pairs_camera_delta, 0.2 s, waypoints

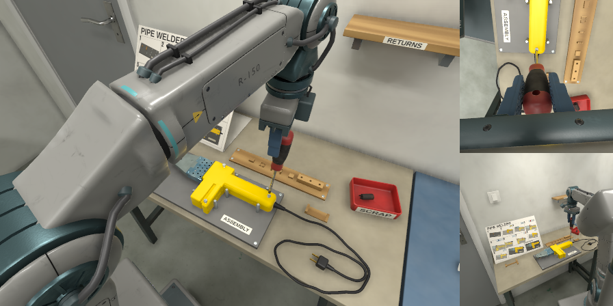R 89 -19 466, 2 67 74, 39 -69 61, 31. Camera 567, -3 -67 -74

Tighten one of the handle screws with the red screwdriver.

position x=+0 y=+1 z=-1 rotation rx=-1.5 ry=-38.6 rz=-42.5 grip=-9
